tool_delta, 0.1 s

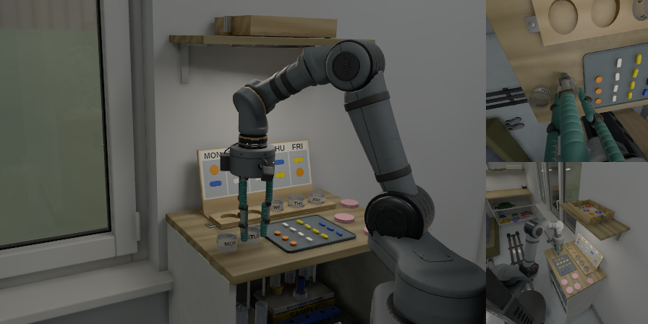R 26 423 1022, 0 100 0, 47 0 88, 44. Base. Camera 1253, 1 25 97, 100 -2 0

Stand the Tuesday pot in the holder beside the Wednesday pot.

R506511487500500500497 B500500500
